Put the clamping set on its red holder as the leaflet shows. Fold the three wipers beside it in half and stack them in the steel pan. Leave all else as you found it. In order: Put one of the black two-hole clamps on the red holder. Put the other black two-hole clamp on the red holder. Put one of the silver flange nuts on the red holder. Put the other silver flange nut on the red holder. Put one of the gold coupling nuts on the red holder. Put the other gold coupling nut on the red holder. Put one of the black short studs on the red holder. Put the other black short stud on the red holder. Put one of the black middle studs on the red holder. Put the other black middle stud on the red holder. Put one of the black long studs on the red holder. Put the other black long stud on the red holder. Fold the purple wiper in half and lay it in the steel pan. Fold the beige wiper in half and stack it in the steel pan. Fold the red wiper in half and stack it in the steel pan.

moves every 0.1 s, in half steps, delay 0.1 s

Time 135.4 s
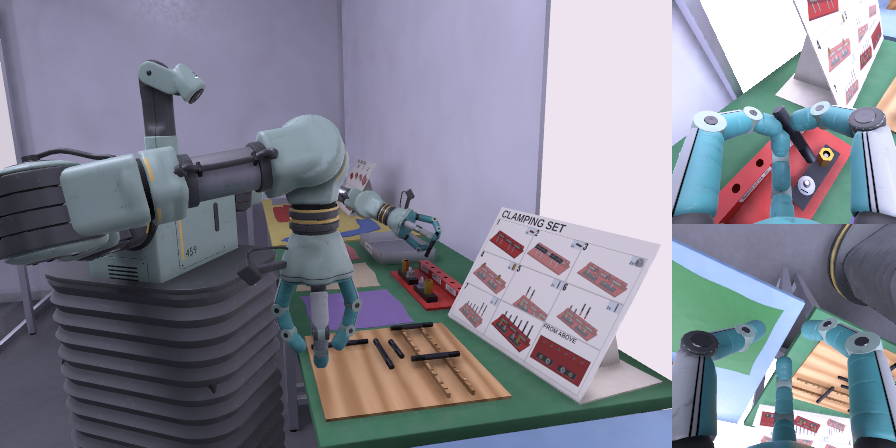C511 R492569396500600500491500600040t500471647i524514647m476514647e427520369 L567581578577533445458462418006t500515632i506493631m494492630e462540642

L508494524503488490500e507472495
L513494543505480487500e507472495
L517496563508472484500
L515498578511468483500
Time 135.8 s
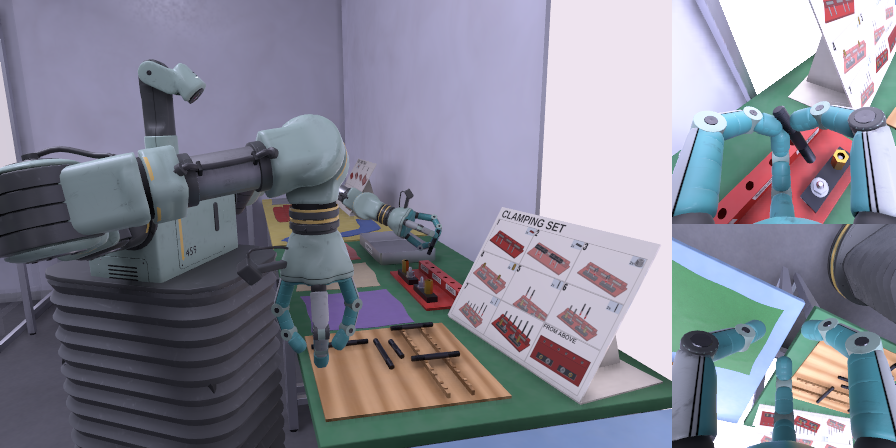C511 R492569396500600500491500600040t500471647i524514647m476514647e427519369 L569581583582530451461466414006t500515632i506493631m494492630e462535641

L513498583514466482500
L509496586516466483500
L505496584517466484500
L501498584518468487500
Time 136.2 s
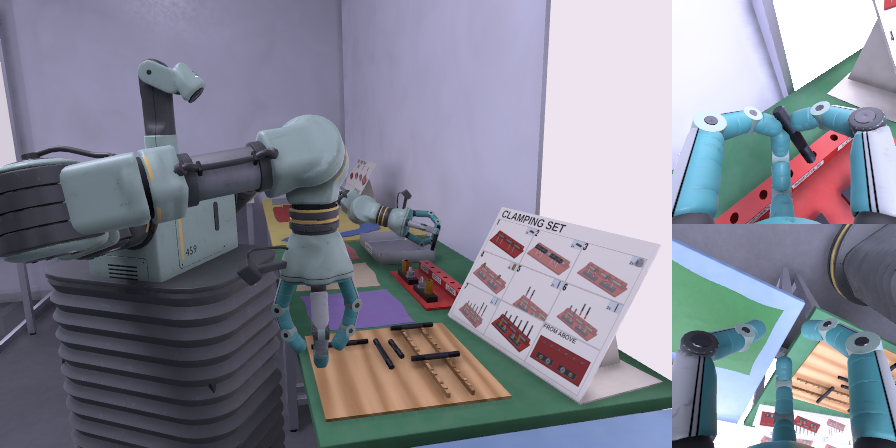C511 R492569396500600500491500600040t500471647i524514647m476514647e427519369 L572581595591524467474474407006t500515632i506493631m494492630e462532641

L497498584519468490500
L491498586521468491500
L489498582521468491500
L487498572520472492500
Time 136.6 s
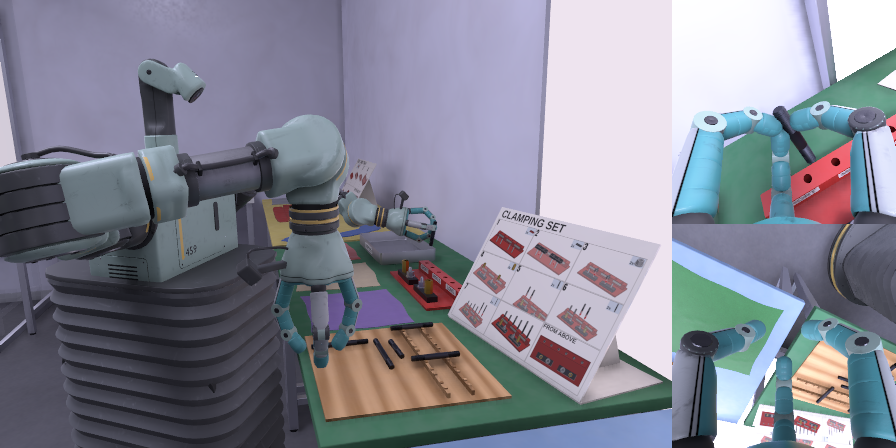C511 R492569396500600500491500600040t500471647i524514647m476514647e427519369 L572580612598519490492487401006t500515632i506493631m494492630e461530642

L487498559516476495500
L488496544513482498500
L491496529510488498500
L494496515
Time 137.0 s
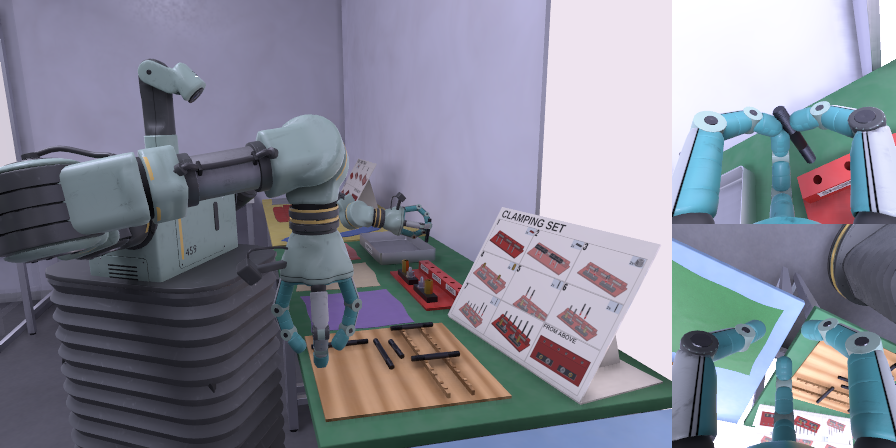C511 R492569396500600500491500600040t500471647i524514647m476514647e427519369 L571581623599516505506497400006t500515632i506493631m494492630e460528642

hold
L497496501500498500500
hold
L496496498
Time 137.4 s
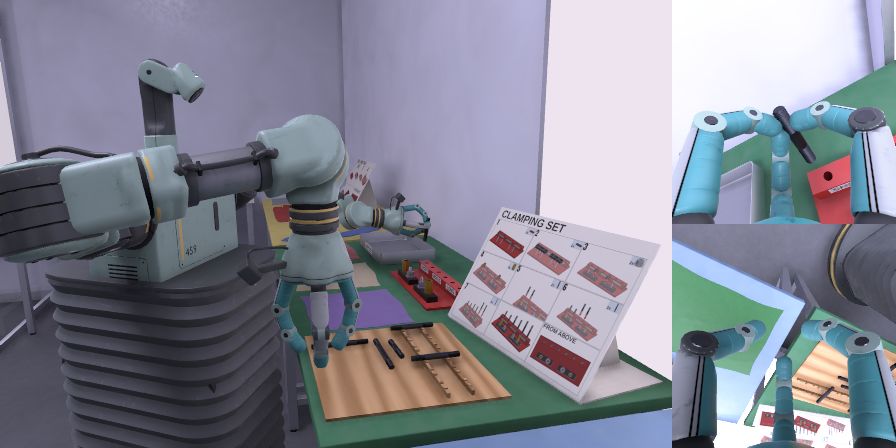C511 R492569396500600500491500600040t500471647i524514647m476514647e427519369 L570581626598516510510500400006t500515632i506493631m494492630e460528642

hold
L496500498500502500500
L500506500498506499500
L504518500497512501500
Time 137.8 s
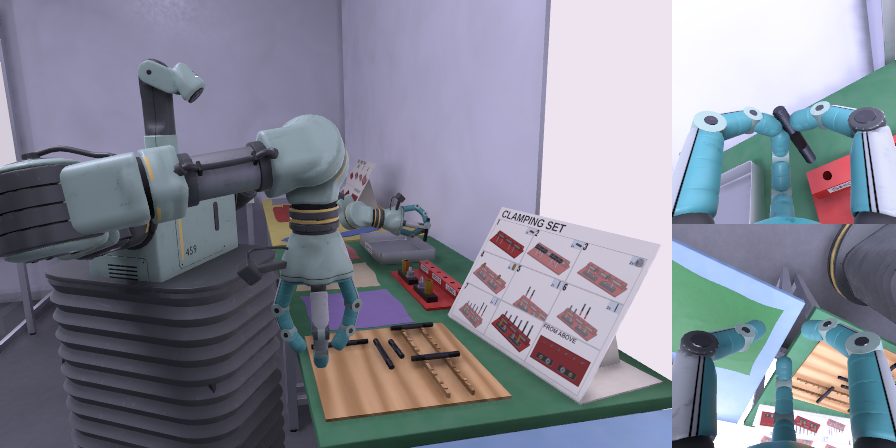C511 R492569396500600500491500600040t500471647i524514647m476514647e427519369 L570581626598516509510500400006t500515632i506493631m494492630e460528642

L506528501496516500500
L506536501496520503500
L506538501496520503500
L504538500497518501500
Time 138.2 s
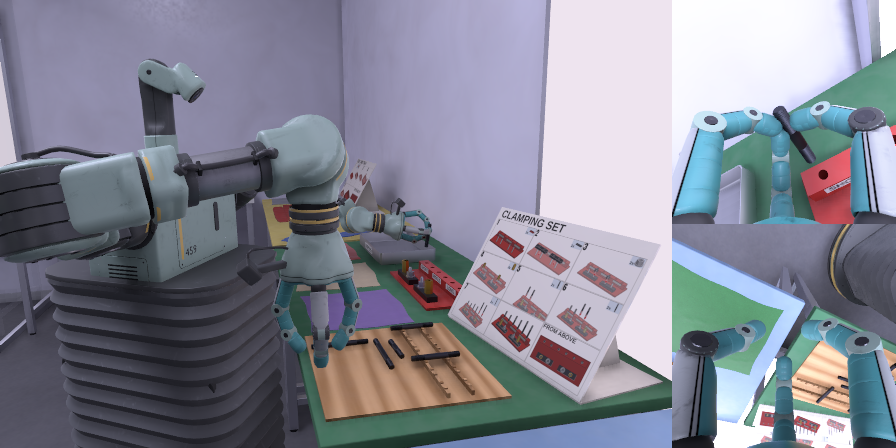C511 R492569396500600500491500600040t500471647i524514647m476514647e427519369 L571586626599516500500498400006t500515632i506493631m494492630e461530641

L500540500497512501500
L498538499
L496532498
L496520498500502500500
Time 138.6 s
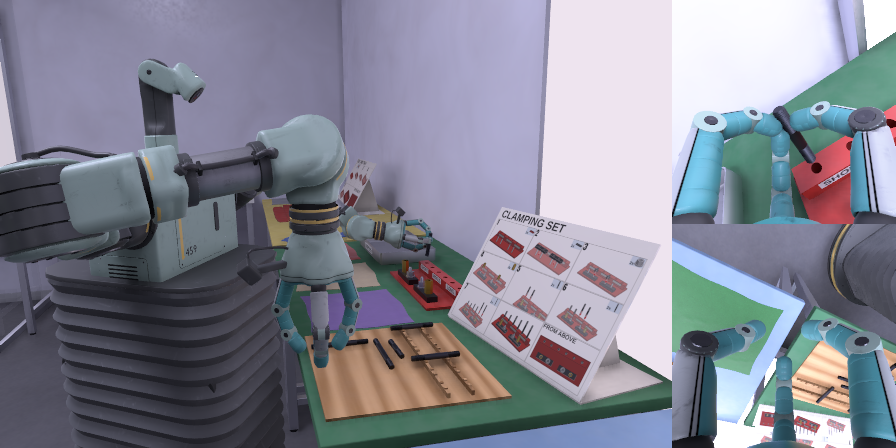C511 R492569396500600500491500600040t500471647i524514647m476514647e427519369 L572593626598517493493496400006t500515632i506493631m494492630e463534641

hold
hold
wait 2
L497498501
hold
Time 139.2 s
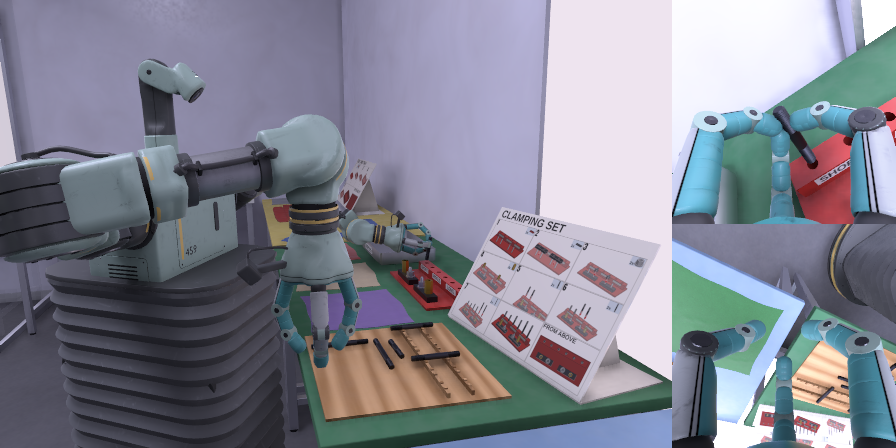C511 R492569396500600500491500600040t500471647i524514647m476514647e427519369 L572596626598517492492496400006t500515632i506493631m494492630e464536641

L497500501
hold
L496502500
hold
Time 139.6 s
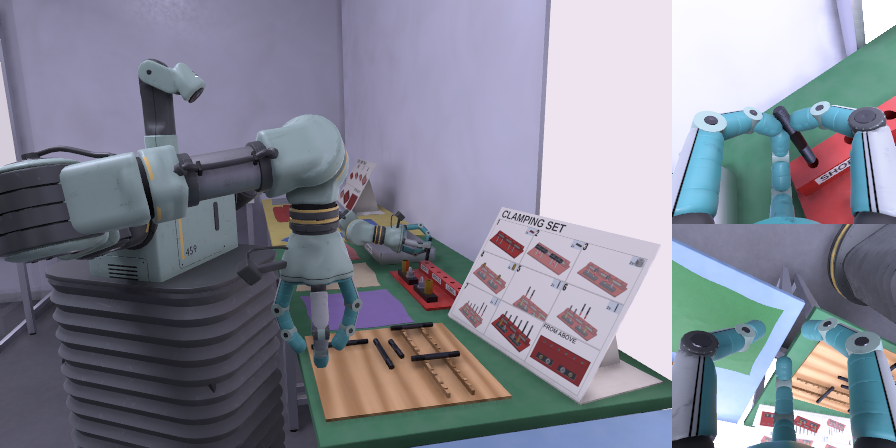C511 R492569396500600500491500600040t500471647i524514647m476514647e427519369 L572596626598517492492496400006t500515632i506493631m494492630e464536641

L497502501
L497502501500498500500
hold
L496502498
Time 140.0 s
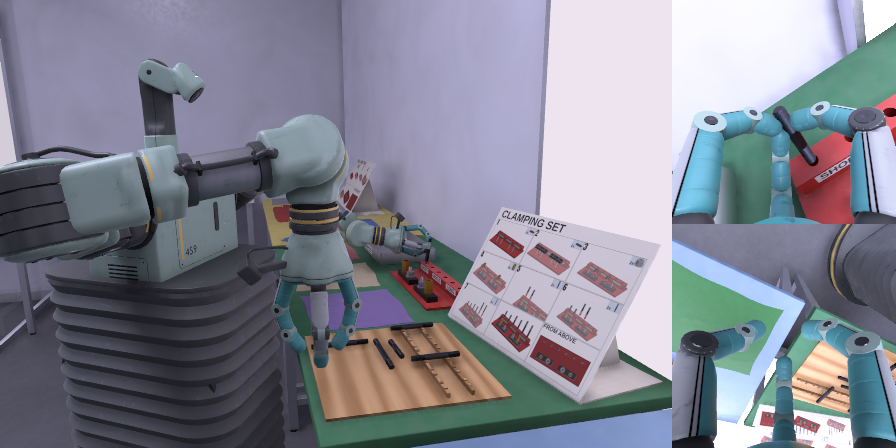C511 R492569396500600500491500600040t500471647i524514647m476514647e427519369 L572597626598517492493496400006t500515632i506493631m494492630e465537641

L496502498
L496504498
hold
L496502498
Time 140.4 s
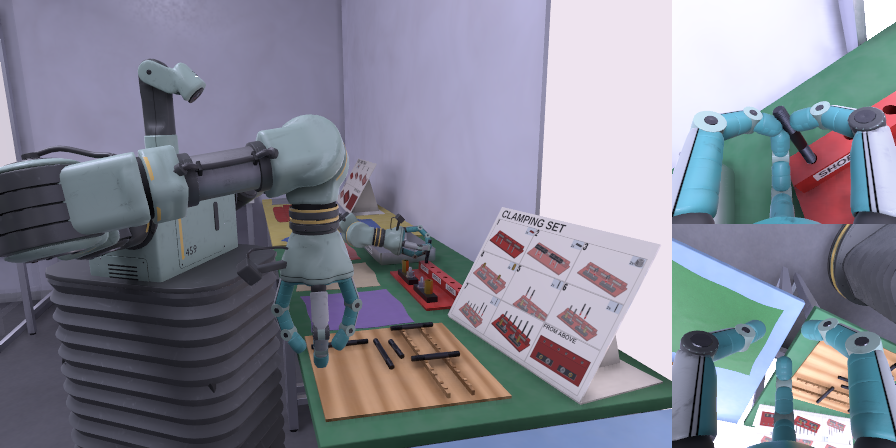C511 R492569396500600500491500600040t500471647i524514647m476514647e427519369 L572598626598517493493496400006t500515632i506493631m494492630e465537641

L498502499
L496502498
L496502500
L496500500
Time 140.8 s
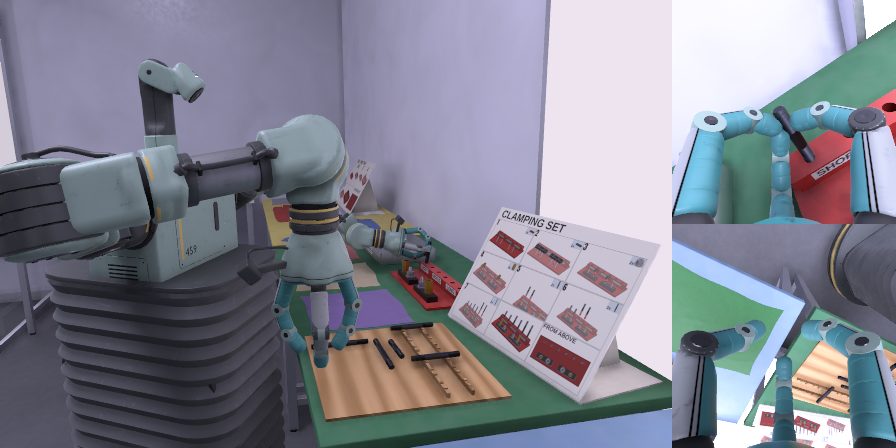C511 R492569396500600500491500600040t500471647i524514647m476514647e427519369 L572599626598517493493496400006t500515632i506493631m494492630e465538640

L497502501
hold
L496500500
hold
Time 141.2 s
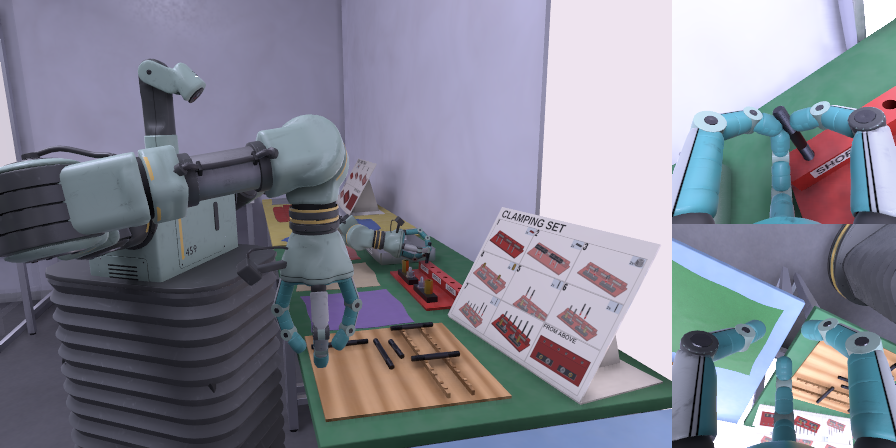C511 R492569396500600500491500600040t500471647i524514647m476514647e427519369 L571600626598517493493496400006t500515632i506493631m494492630e466539640

L496498498
hold
hold
Lt500492495m506507493
Lt500495498i498504497m501504497
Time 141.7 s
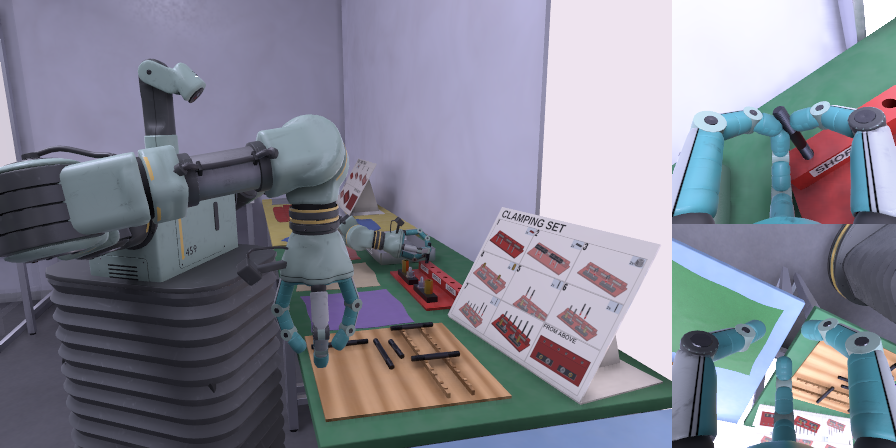C511 R492569396500600500491500600040t500471647i524514647m476514647e427519369 L571601626598517493493496400006t500515632i506493631m494492631e466539640

Lt500501500i505500501m495500501
Lt500503501i508498502m492498502
Li509498502m491498503
Li508499501m492499502
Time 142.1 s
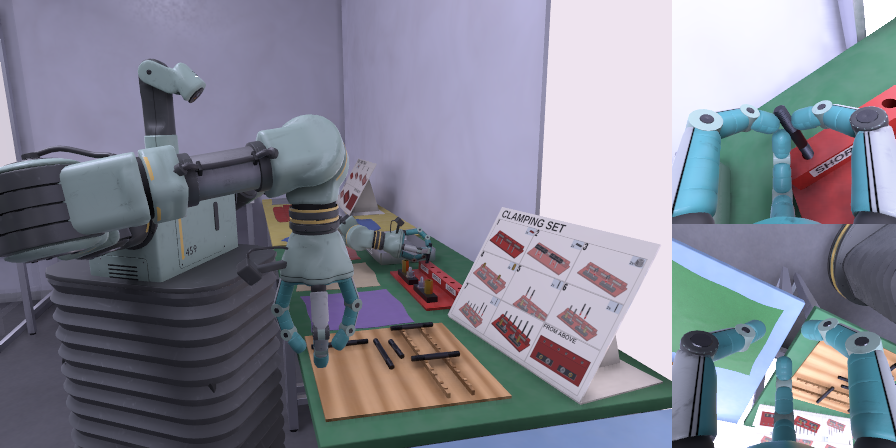C511 R492569396500600500491500600040t500471647i524514647m476514647e427519369 L571601626598517493493496400013t500517632i511492632m489491632e466539640

Li503500500m497500500
Lm499501500
Li499500500
hold
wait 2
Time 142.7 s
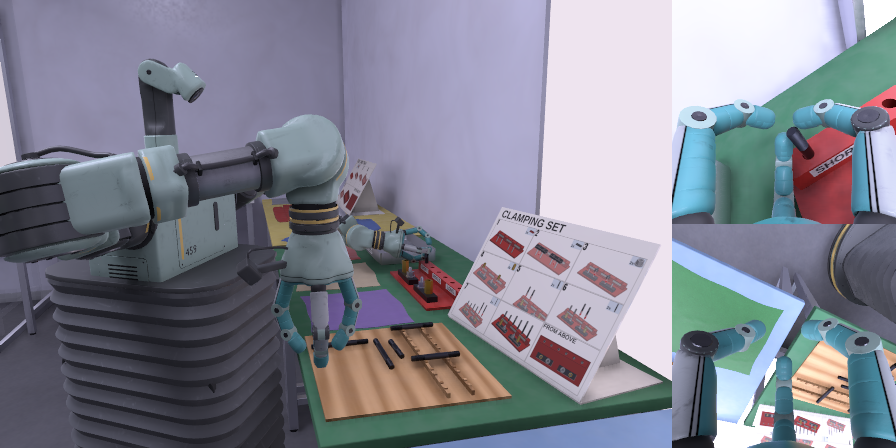C511 R492569396500600500491500600040t500471647i524514647m476514647e427519369 L571601626598517493493496400019t500518633i515491633m485491633e466539640

R502502510500494500500t500505500i496497500m504497500 L497478501t500503500i503498500m497499500
R506506523500486500500 L496460500m496498500
R512514542500478500500t500505500i495497500m505497500 L492432498501498503500
R517518554500470500500t500503499i496498499m504498499 L487420491501496507500m499499500
R522522566501464498500t500510496i487493494m513493494 L478428477499488515500
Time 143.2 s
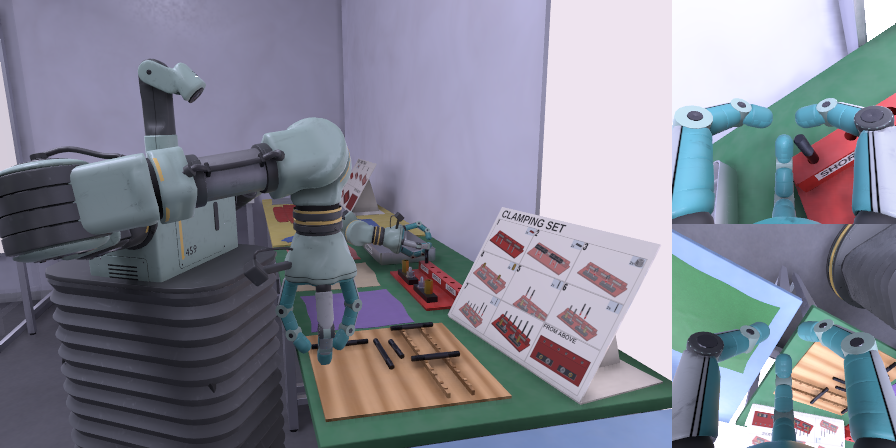C511 R493570399500600500485500599031t500476647i521511647m479511647e429519370 L571596626598518493494496400025t500521633i518490633m482490633e464535641

R524522571501460498500t500503499i495498498m505498498 L467448460499484524500
R525524577500460500500t500508497i490494495m510494495 L459468449497480532500
R525524577500460500500t500498502i502501502m498501502 L455476447498478535500
R525526577500460500500t500497502i506503503m494503503 L455480447497478537500
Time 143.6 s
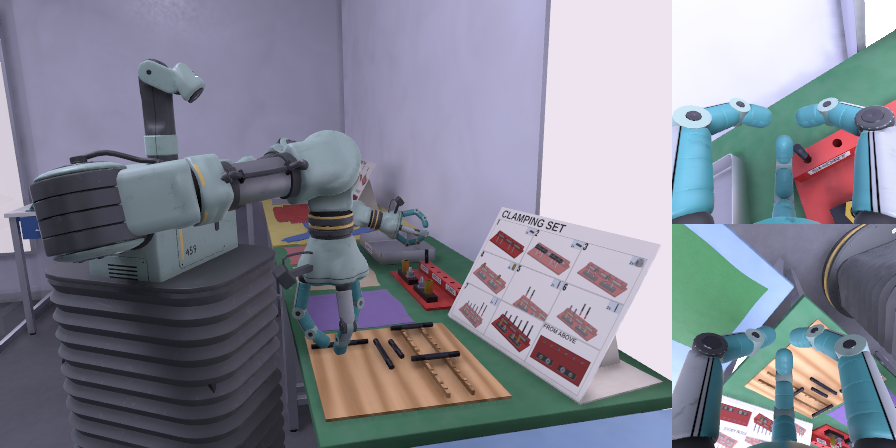C511 R498574411500600500463500593015t500482644i512507643m488507643e438521374 L567586621596529501503495400026t500521633i518489633m482489633e459524641

R525526577501458498500 L455482447497478537500
R525526577501458498500t500497501 L455482447497478537500e520456479
R525524577501458498500 L455482447497476537500
R525524577500460500500 L455484447497476537500
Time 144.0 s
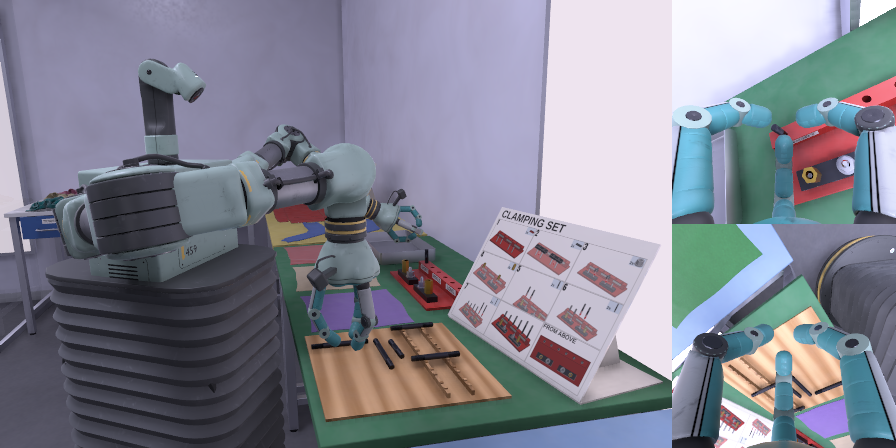C511 R502579424500600500442500581024t500480646i517510646m483510646e448522380 L560583613587548513517495402026t500521633i518489633m482489633e461514638

R525524577500460500500 L456486445495476536500
R524526576500458500500 L456490443492478537500
R525524577501458498500 L456494438490478536500
R524524576501458498500 L457498437487478534500e552460457
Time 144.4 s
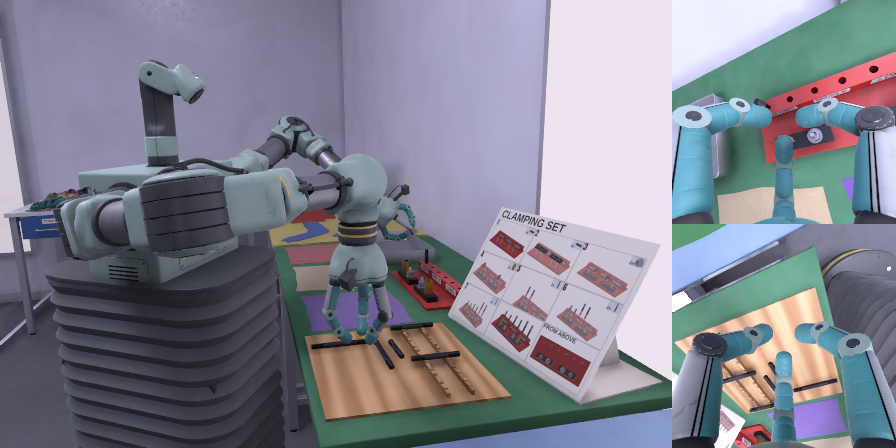C511 R507584438500600499424500565025t500479646i518510646m482510646e458524387 L552582604572566522531498405026t500521633i518489633m482489633e466508634

R525524577500460500500 L457502432483478532500
R524526576500460500500 L458506430481478531500
R525524577500460500500 L458508430480478530500
R525524577501458498500 L458510428480478530500
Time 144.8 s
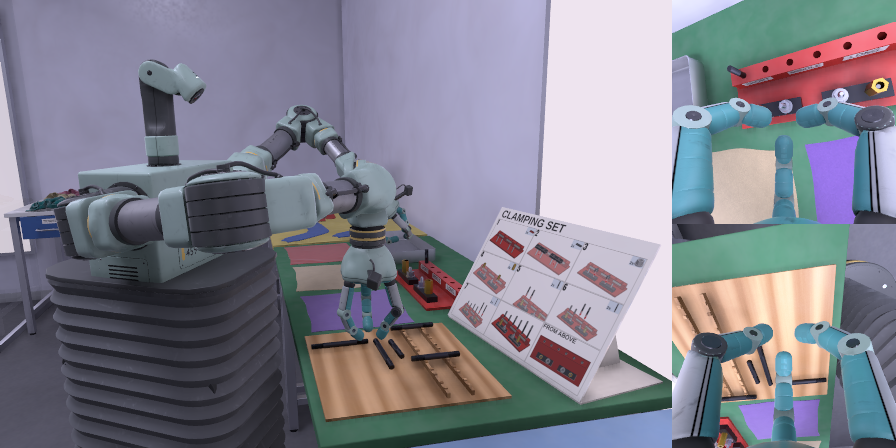C511 R512589451500600499410500544025t500479646i518510646m482510646e467526397 L545583593555580524544497410026t500521633i518489633m482489633e474500626

R526524575501458498500 L460510429478476529500
R525524577501458498500 L460512429478476529500
R524524576500460500500 L459512431478478529500e537480452
R524524576500460500500 L459512431478478529500e537486456
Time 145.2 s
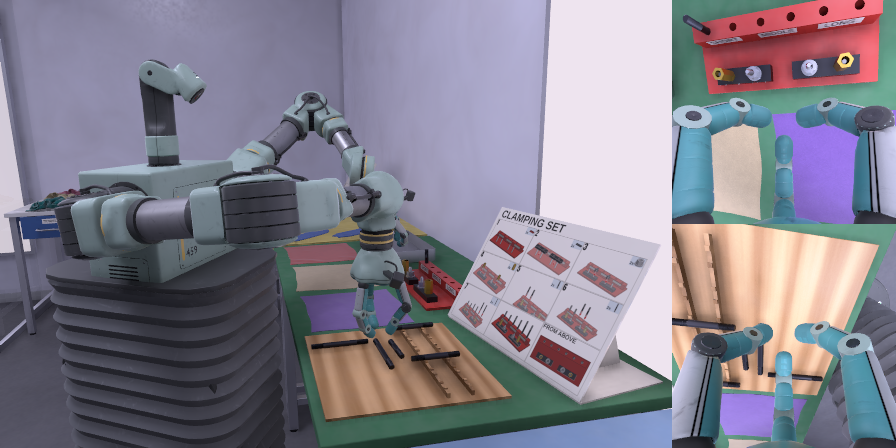C511 R517593464500600500402500520025t500479646i518510646m482510646e475528408 L538586581537591520557495418026t500521633i518489633m482489633e482492616

R525526577500460500500 L459510431478478529500e535492460
R528532580501460498500 L459510431480478530500e536496462
R529538583501462498500 L459512431480478530500e534502466
R527542577501470498500 L463512438482480526500e531506471
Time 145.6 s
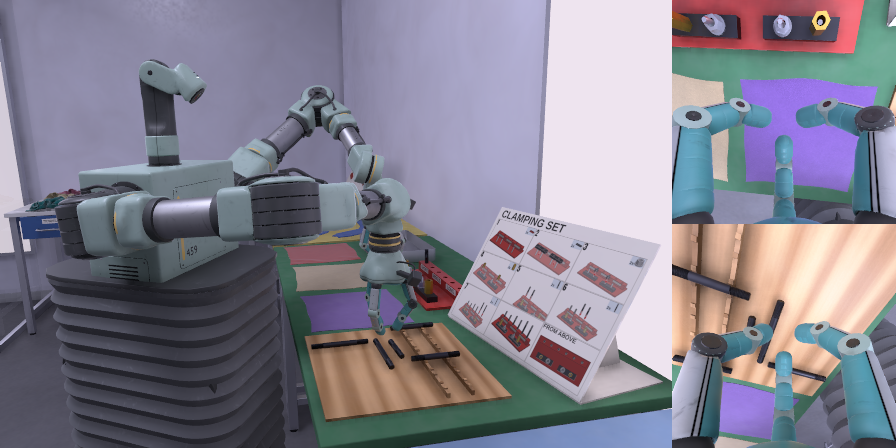C511 R521598478500600499400500497025t500479646i518510646m482510646e481530421 L531588569518598512568496427026t500521633i518489633m482489633e487489608

R523540568501478498500 L468508445483482523500e527508478
R516534551501486498500 L474506459486488518500e522508484
R511524535501490498500 L482502470489492512500e516508490
R504514518 L489502483e510508494
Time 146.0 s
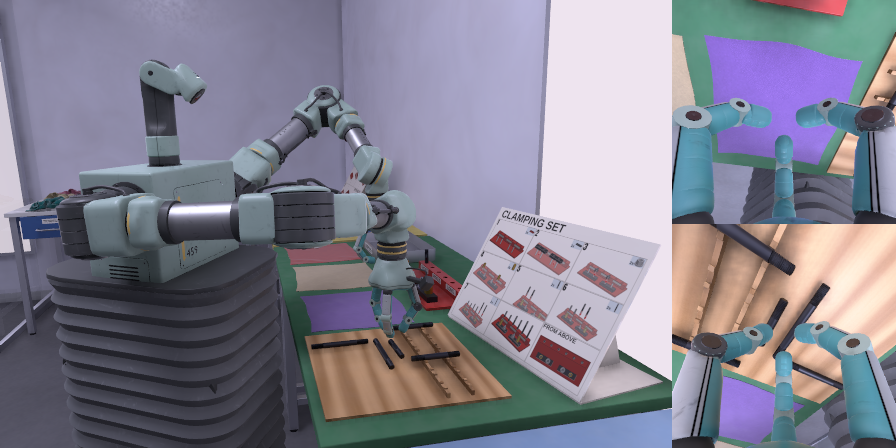C511 R526606490500600500402500481025t500479646i518510646m482510646e485535433 L525591559503600503576500435026t500521633i518489633m482489633e492490604

L493498492498498504500e508508497
Le505506498
hold
hold
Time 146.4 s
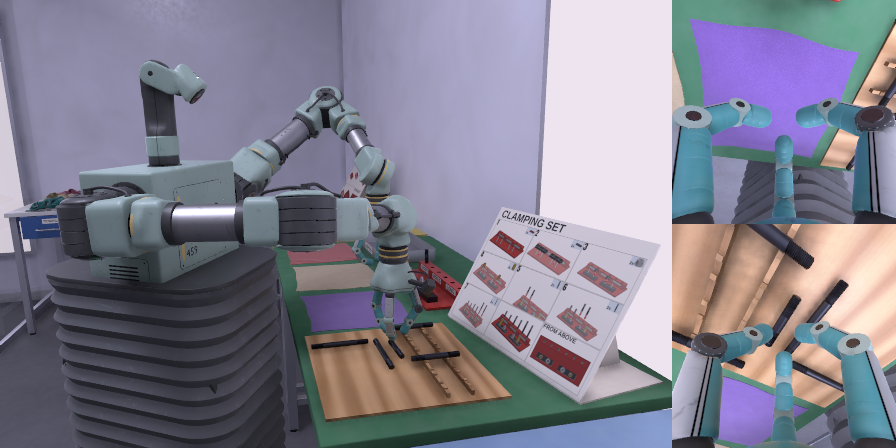C511 R527608493500600500402500479025t500479646i518510646m482510646e486537436 L524591557500600501577500436026t500521633i518489633m482489633e492490604

hold
hold
R496496498
R496496495
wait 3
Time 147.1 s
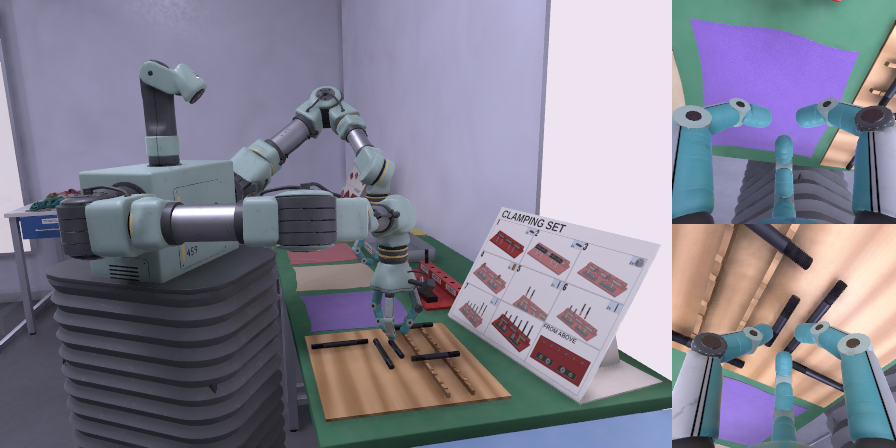C511 R527608492500600500402500479025t500479646i518510646m482510646e486537436 L524591557500600501577501436026t500521633i518489633m482489633e492490604

hold
R498500499
R498502499
R496506498
R496508500
R496510500
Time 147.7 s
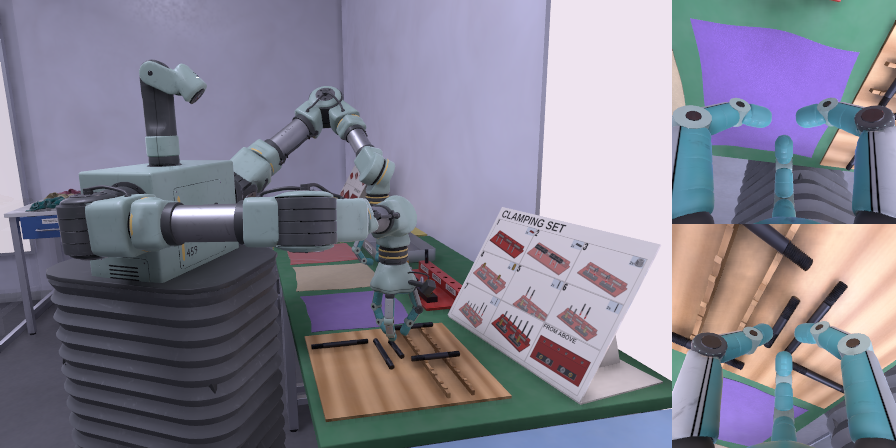C511 R527608492500600500402500479025t500479646i518510646m482510646e486537436 L524591557500600501577501436026t500521633i518489633m482489633e492490604

R496510500
R496510500
R496510500
R497512501499500502500
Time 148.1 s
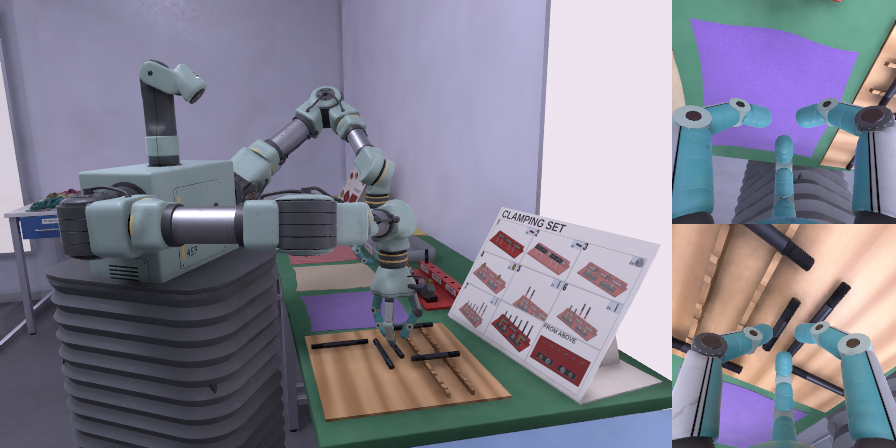C511 R527610492500600500402500479025t500479646i518510646m482510646e486538436 L524591557500600501577501436026t500521633i518489633m482489633e492490604

R498512499
R498512499
R496510498
R496510500
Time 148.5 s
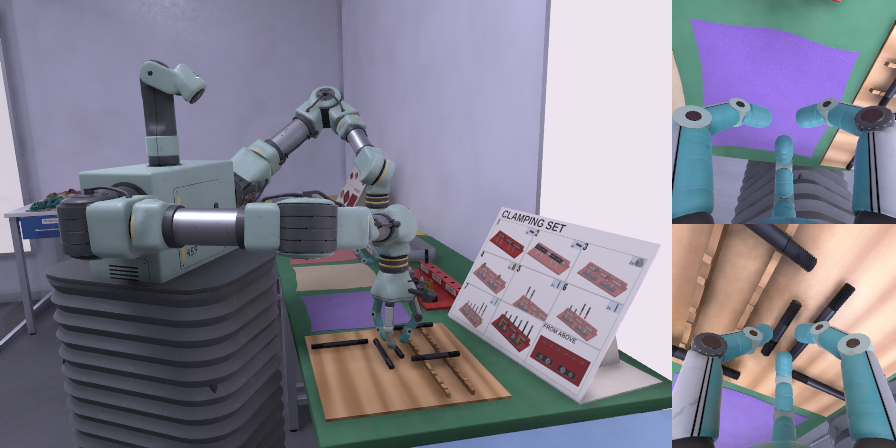C511 R526612492499600499402499479025t500479646i518510646m482510646e486540437 L524591557500600501577501436026t500521633i518489633m482489633e492490604

R496510500
R498512499
R498512499
R498510499
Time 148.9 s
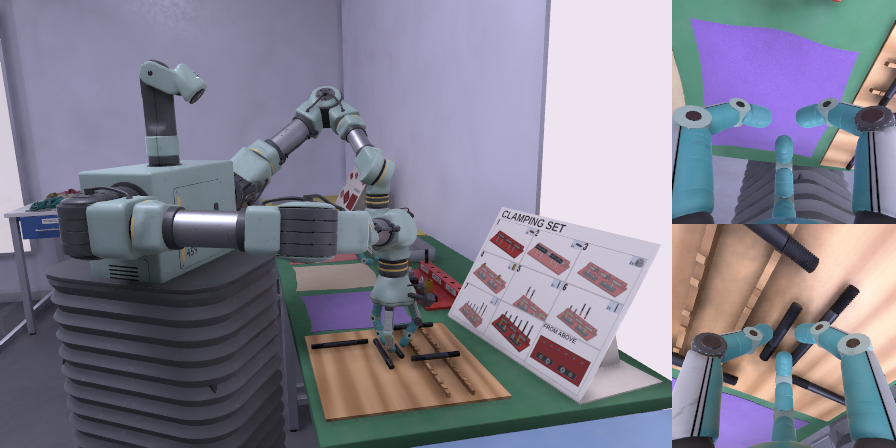C511 R526615492499600499402499479025t500479646i518510646m482510646e486541437 L524591557500600501577501436026t500521633i518489633m482489633e492490604

R496508498
R496506498
hold
R496496498
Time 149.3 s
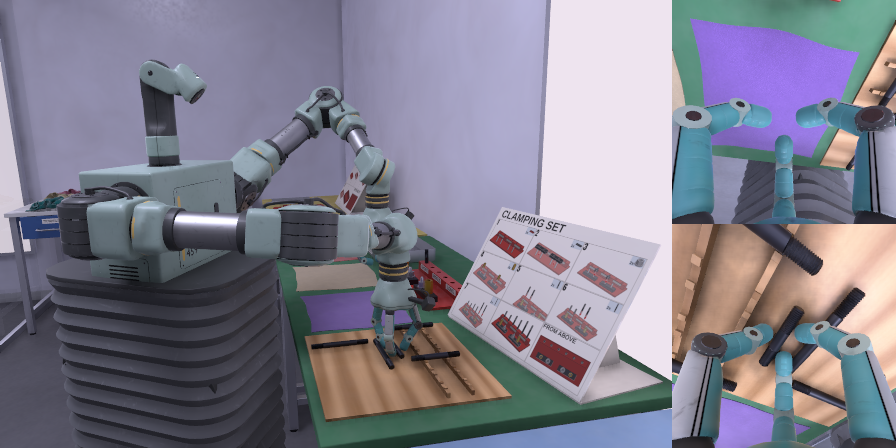C511 R527617492500600500402500479025t500479646i518510646m482510646e486543437 L524591557500600501577501436026t500521633i518489633m482489633e492490604

hold
hold
hold
hold
hold
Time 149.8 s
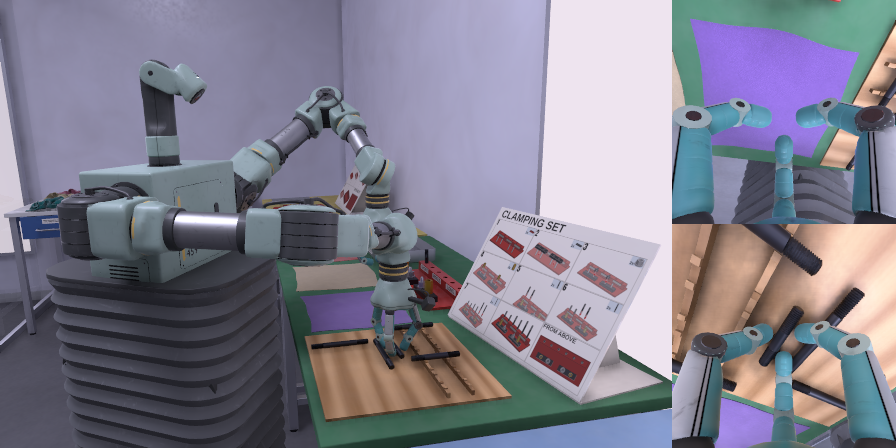C511 R526617492499600499402499479025t500479646i518510646m482510646e486543437 L524591557500600501577501436026t500521633i518489633m482489633e492490604

Rt500504500i496498500m504498500
hold
Rt500504500
Rt500505500i496498500m504498500
Rt500500501i496498500m504498500
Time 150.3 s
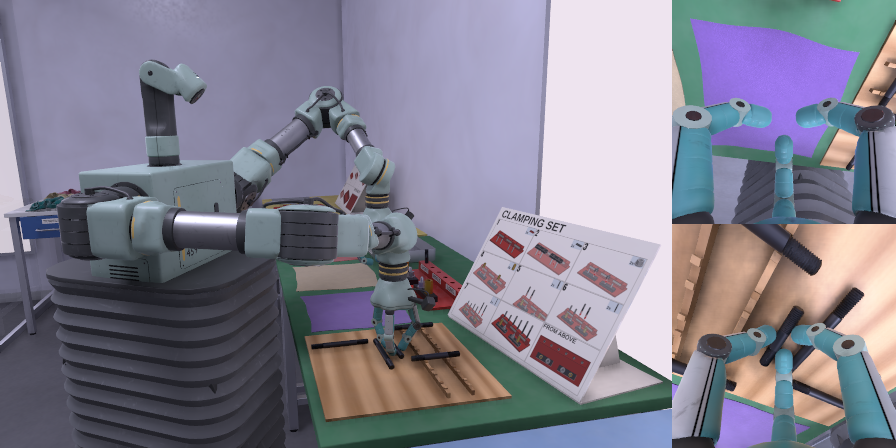C511 R526617492499600499402499479018t500483647i515508646m485508646e486543437 L524591557500600501577501436026t500521633i518489633m482489633e492490604

Rt500499500i496498500
Ri496497500m504497500
Ri496497500m504497500
Ri496497500m504497500
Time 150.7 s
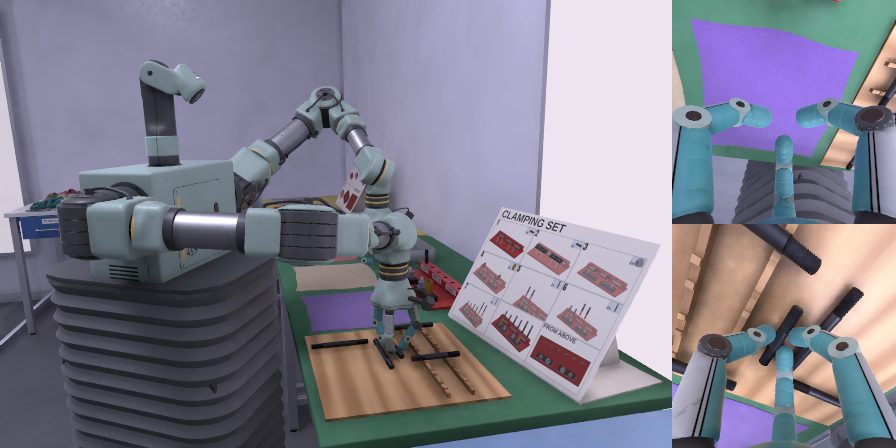C511 R526616492500600499402499479014t500482647i511507647m489507647e486542437 L524591557500600501577501436026t500521633i518489633m482489633e492490604

Ri495497500m505496500
Ri495496499m505496499
Ri496497499m504497499
R498500499t500507497i493495495m507496495
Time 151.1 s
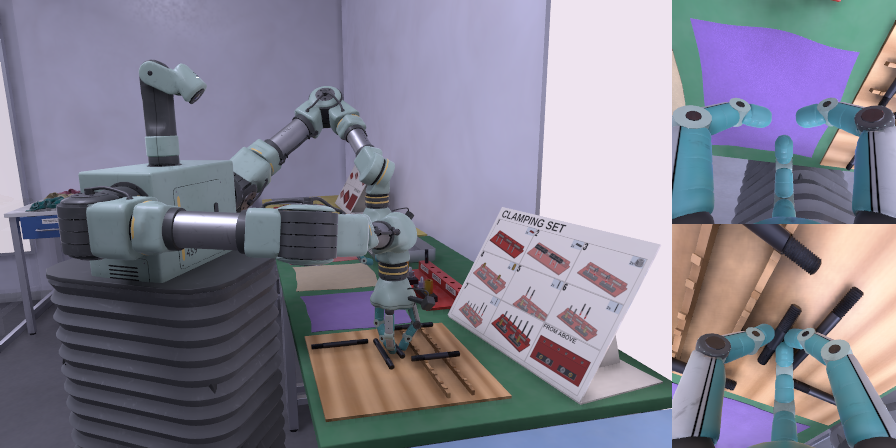C511 R526616492499600499402499479009t500480647i507505648m493505648e486542437 L524591557500600501577501436026t500521633i518489633m482489633e492490604

Rt500512495i488492491m512493491
Rt500515493i484490488m516490488
hold
hold
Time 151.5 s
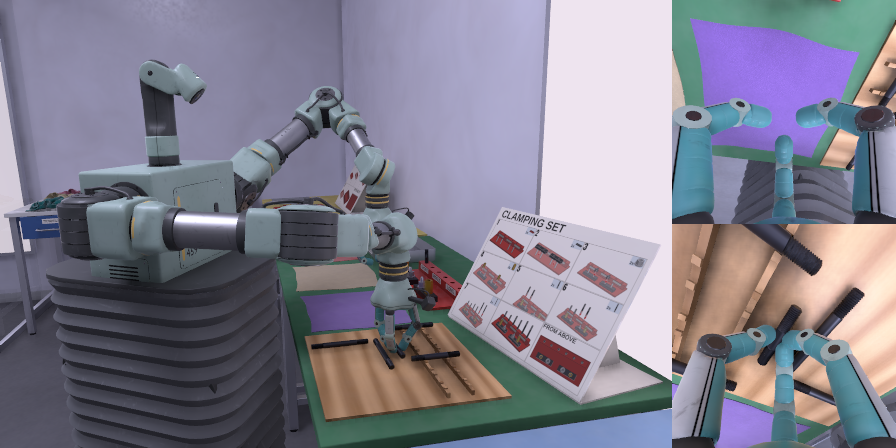C511 R527617492500600499402499479004t500482646i505504646m494504646e486543437 L524591557500600501577501436026t500521633i518489633m482489633e492490604

Rt500510496i489493493m510494494
Rt500506498i495497497m505497497
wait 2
R496498498
R496496498
R496494498
R496492500
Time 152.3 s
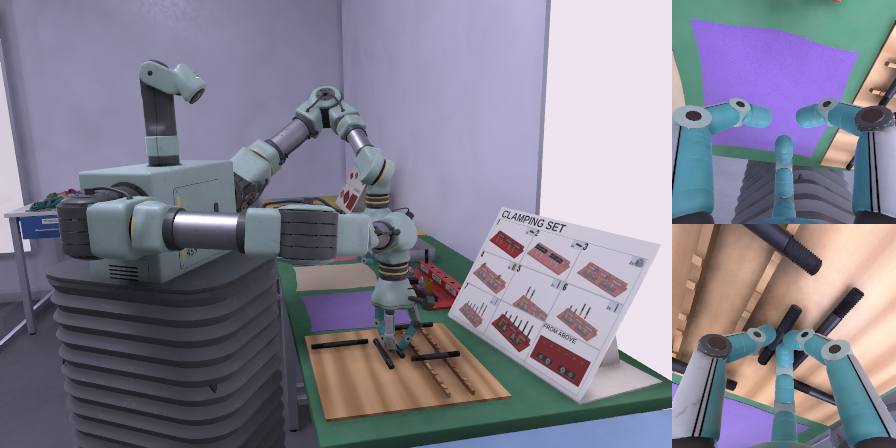C511 R527616492500600499402500479005t500482647i506504646m494504646e486542437 L524591557500600501577501436026t500521633i518489633m482489633e492490604

R496490500
R497490501
R498490499
R498492499
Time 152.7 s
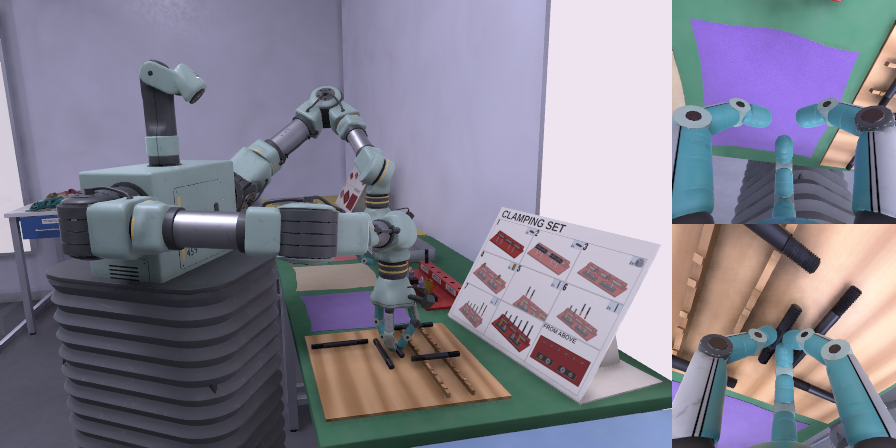C511 R526615492499600499402499479005t500483646i506504646m494504646e486542437 L524591557500600501577501436026t500521633i518489633m482489633e492490604

hold
hold
hold
R496490498
R496484498
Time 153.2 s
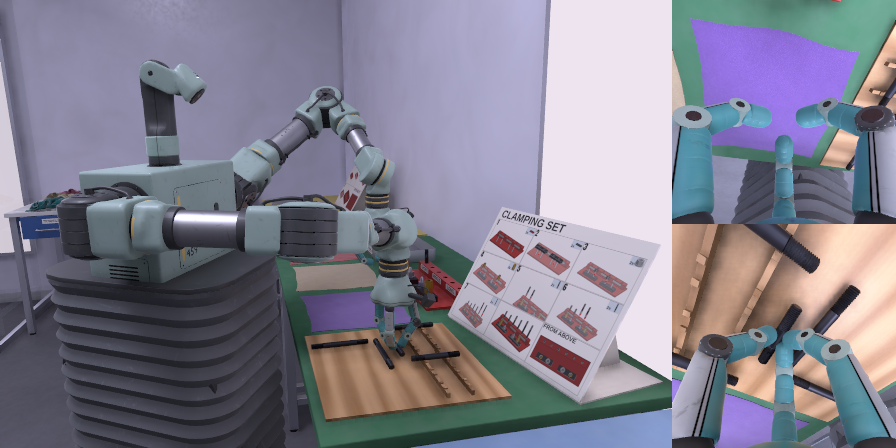C511 R526615492499600499402499479005t500483646i506504646m494504646e486541437 L524591557500600501577501436026t500521633i518489633m482489633e492490604

R493478496
R489476492
R481482485
R473488479
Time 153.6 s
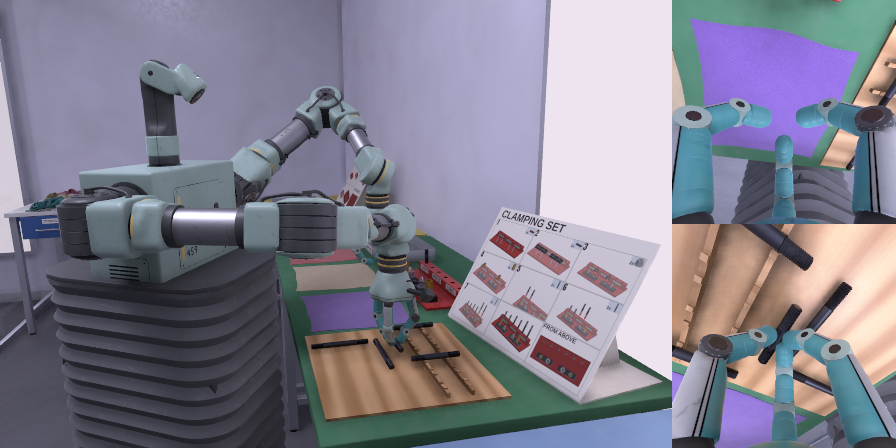C511 R526612492500600499402499479005t500483646i506504646m494504646e486539436 L524591557500600501577501436026t500521633i518489633m482489633e492490604

R468496474
R468496474
R468498474
R468498474
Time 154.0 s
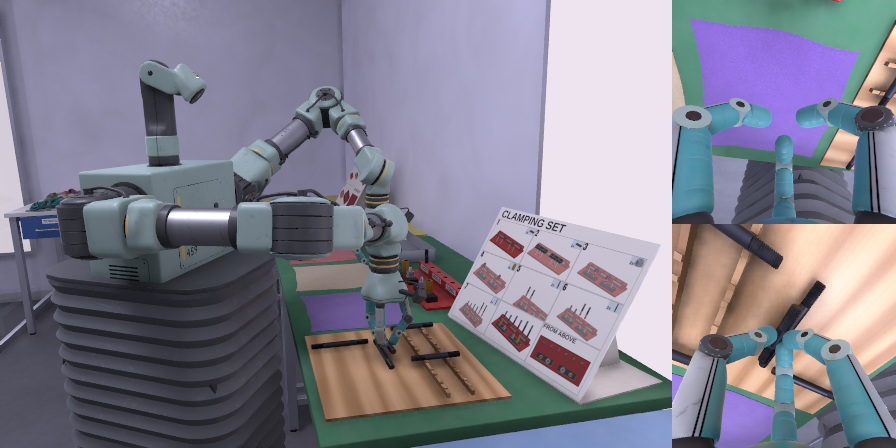C511 R521611488500600499402500479005t500483646i506504646m494504646e485538430 L524591557500600501577501436026t500521633i518489633m482489633e492490604

R467498476
R468498474
R467496476502500501500
R467496473
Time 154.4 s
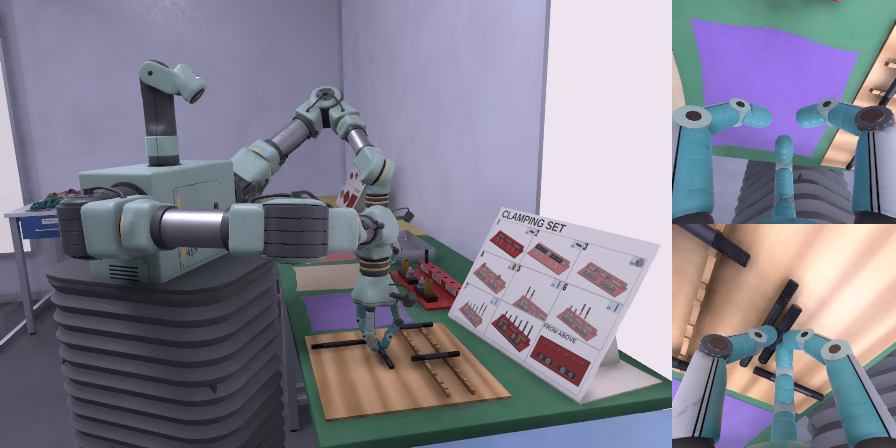C511 R516611484500600499402500479005t500483646i506504646m494504646e483538424 L524591557500600501577501436026t500521633i518489633m482489633e492490604

R467496476
R468498474
R467498476
R467498473
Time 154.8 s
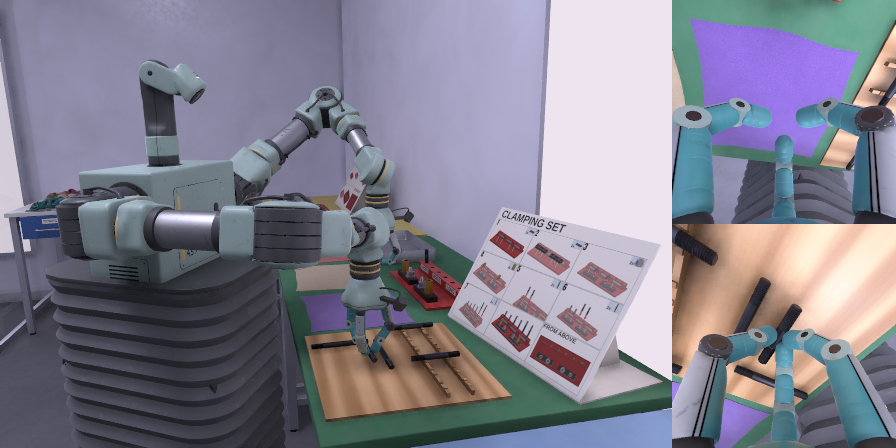C511 R511611480499600500402500479005t500483646i506504646m494504646e481538418 L524591557500600501577501436026t500521633i518489633m482489633e492490604

R468500474
R470502475
R477510483
R485516490
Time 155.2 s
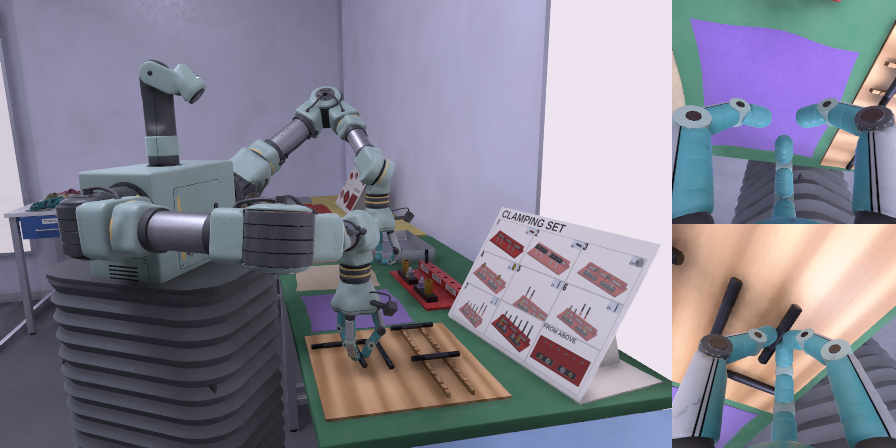C511 R506612476500600500402500479005t500483646i506504646m494504646e478538413 L524591557500600501577501436026t500521633i518489633m482489633e492490604

R493518496
R496512498
R498506499
hold
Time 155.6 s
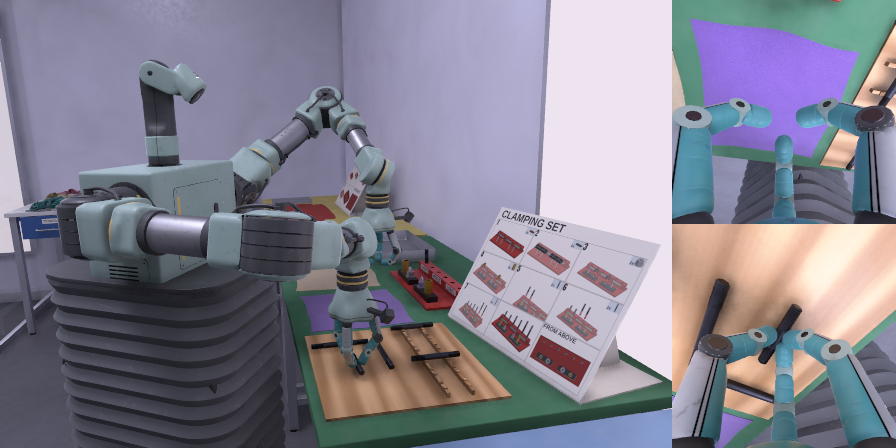C511 R505615475499600500402499479005t500483646i506504646m494504646e478540412 L524591557500600501577501436026t500521633i518489633m482489633e492490604

hold
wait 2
R496500498
R496502498
R496504498
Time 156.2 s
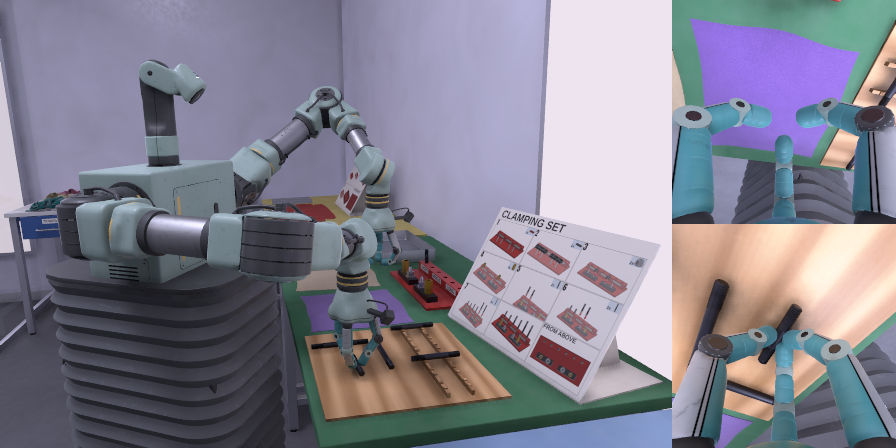C511 R505615475499600500402499479005t500483646i506504646m494504646e478540412 L524591557500600501577501436026t500521633i518489633m482489633e492490604

R498504499
hold
hold
hold
Rt500504498i495497497m504497497
